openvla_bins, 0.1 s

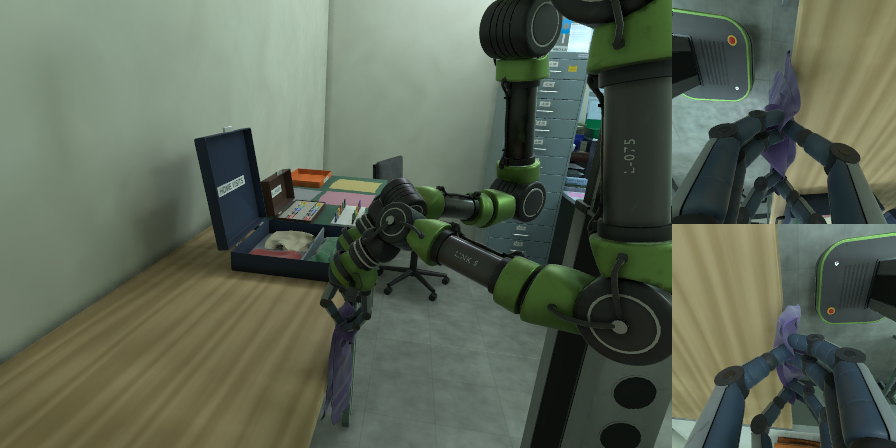R 26 155 903, -18 96 23, 97 21 -10, 0, tips 0 -1 142, 12 12 144, -12 8 147. L 16 192 827, -14 90 42, -97 -20 10, 0, tips 0 7 143, 12 -8 144, -12 -5 145. Base. Camera 1356, 5 -95 -31

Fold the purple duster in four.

127 128 129 128 128 128 0 128 128 128 128 128 128 128 128 128 127 128 129 128 128 127 0 128 128 128 128 128 128 128 128 128 128 128 128
